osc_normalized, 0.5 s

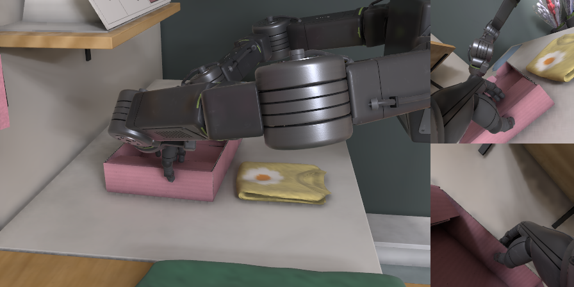R 634 -41 46, 42 -1 -91, 91 -3 42, 5, tips 12 31 105, 18 49 106, 3 48 106, -11 50 102, -24 53 92. L 518 114 55, -1 -28 -96, 7 96 -28, 42, tips 13 -17 104, 18 -70 105, 3 -73 105, -10 -66 102, -24 -64 92. Base. Camera 326 925 429, 13 -92 -37, -99 -14 -1

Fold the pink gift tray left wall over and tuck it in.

[0.001, -0.004, 0.168, 0.001, 0.001, 0.071, 0.30, -0.001, -0.069, 0.000, 0.000, 0.064, -0.001, 0.000, 0.064, 0.000, 0.000, 0.061, 0.000, 0.007, 0.063, -0.002, 0.000, 0.000, 0.000, 0.000, 0.000, 0.000, 0.32, 0.006, -0.039, -0.016, 0.002, 0.026, -0.006, 0.000, 0.013, 0.000, 0.000, 0.007, 0.001, 0.000, 0.000, 0.000, 0.000, 0.000, 0.000]
